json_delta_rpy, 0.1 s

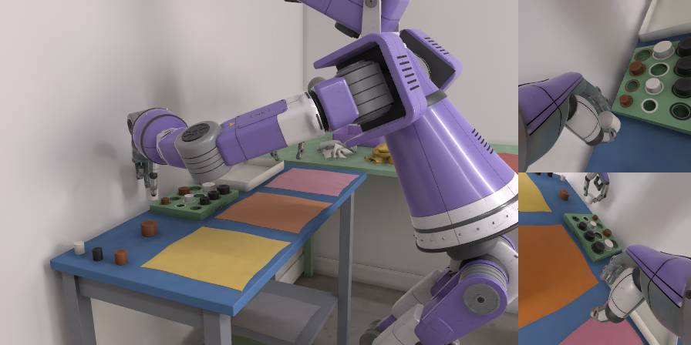R 433 -222 123, 0 0 -100, 84 54 0, 50, tips 15 15 124, 23 79 125, 6 79 125, -10 40 66. L 661 136 87, 0 0 -100, -77 64 0, 27, tips 15 -25 124, 24 -66 126, 6 -68 125, -10 -43 56. Base. Camera -226 1071 484, 49 -83 -27, -86 -50 -2

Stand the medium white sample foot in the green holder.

{"left": {"position": {"x": -4.4, "y": -20.3, "z": 0.0}, "rotation": {"roll": 0.1, "pitch": 0.0, "yaw": -0.4}, "grip": 0.12, "middle": {"middle_x": 0.1, "middle_y": 1.1, "middle_z": -0.4}}}
